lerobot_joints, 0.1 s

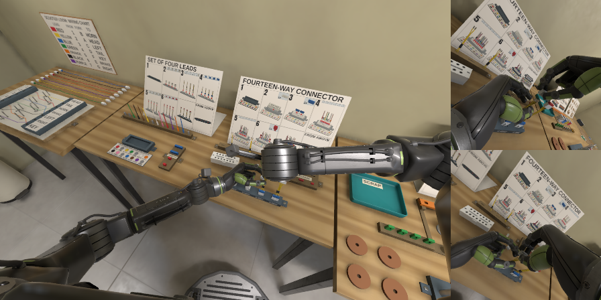R joints 84 31 -98 124 40 -96 107, 440 -87 960, 6 -2 -100, 97 -22 7, 4, tips 15 37 124, 23 57 125, 6 56 125, -10 42 57, -22 41 53. L joints 27 26 -61 88 -23 14 146, 441 -84 905, -17 -98 -4, -99 17 0, 14, tips 15 -32 124, 24 -61 126, 6 -62 125, -10 -40 66, -22 -39 59. Torso joints 461. Base. Head 6 49. Camera 101 8 1427, 65 7 -75, 10 -99 0
{"right_j1.pos": 84.0, "right_j2.pos": 30.8, "right_j3.pos": -98.4, "right_j4.pos": 123.8, "right_j5.pos": 40.3, "right_j6.pos": -96.3, "right_j7.pos": 106.8, "right_grip.pos": 5, "right_thumb_x.pos": 14.6, "right_thumb_y.pos": 37.1, "right_thumb_z.pos": 124.0, "right_index_x.pos": 23.5, "right_index_y.pos": 57.3, "right_index_z.pos": 125.1, "right_middle_x.pos": 5.9, "right_middle_y.pos": 55.9, "right_middle_z.pos": 124.8, "right_ring_x.pos": -10.1, "right_ring_y.pos": 41.9, "right_ring_z.pos": 57.4, "right_little_x.pos": -21.7, "right_little_y.pos": 40.8, "right_little_z.pos": 52.6, "left_j1.pos": 26.7, "left_j2.pos": 25.9, "left_j3.pos": -61.1, "left_j4.pos": 87.6, "left_j5.pos": -22.6, "left_j6.pos": 13.8, "left_j7.pos": 146.1, "left_grip.pos": 15, "left_thumb_x.pos": 15.0, "left_thumb_y.pos": -32.3, "left_thumb_z.pos": 124.3, "left_index_x.pos": 23.9, "left_index_y.pos": -61.2, "left_index_z.pos": 125.6, "left_middle_x.pos": 6.5, "left_middle_y.pos": -61.6, "left_middle_z.pos": 125.3, "left_ring_x.pos": -9.7, "left_ring_y.pos": -40.2, "left_ring_z.pos": 65.8, "left_little_x.pos": -21.6, "left_little_y.pos": -39.4, "left_little_z.pos": 59.3, "t1.pos": 460.5, "forward.pos": 0.0, "left.pos": 0.0, "turn_left.pos": 0.0, "pan.pos": 6.0, "tilt.pos": 48.7}

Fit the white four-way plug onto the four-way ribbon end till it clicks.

{"right_j1.pos": 83.6, "right_j2.pos": 32.4, "right_j3.pos": -98.7, "right_j4.pos": 124.9, "right_j5.pos": 39.7, "right_j6.pos": -94.7, "right_j7.pos": 105.8, "right_grip.pos": 0, "right_thumb_x.pos": 14.8, "right_thumb_y.pos": 43.4, "right_thumb_z.pos": 122.1, "right_index_x.pos": 22.7, "right_index_y.pos": 54.8, "right_index_z.pos": 124.2, "right_middle_x.pos": 5.7, "right_middle_y.pos": 52.4, "right_middle_z.pos": 123.2, "right_ring_x.pos": -10.6, "right_ring_y.pos": 41.5, "right_ring_z.pos": 57.8, "right_little_x.pos": -21.3, "right_little_y.pos": 40.8, "right_little_z.pos": 52.7, "left_j1.pos": 27.0, "left_j2.pos": 26.2, "left_j3.pos": -61.9, "left_j4.pos": 88.4, "left_j5.pos": -22.7, "left_j6.pos": 12.8, "left_j7.pos": 146.4, "left_grip.pos": 15, "left_thumb_x.pos": 14.8, "left_thumb_y.pos": -32.7, "left_thumb_z.pos": 124.8, "left_index_x.pos": 23.9, "left_index_y.pos": -61.4, "left_index_z.pos": 125.0, "left_middle_x.pos": 6.5, "left_middle_y.pos": -61.4, "left_middle_z.pos": 124.6, "left_ring_x.pos": -9.7, "left_ring_y.pos": -40.7, "left_ring_z.pos": 65.3, "left_little_x.pos": -21.7, "left_little_y.pos": -39.6, "left_little_z.pos": 59.3, "t1.pos": 460.5, "forward.pos": -0.1, "left.pos": -0.1, "turn_left.pos": 0.0, "pan.pos": 6.0, "tilt.pos": 48.7}
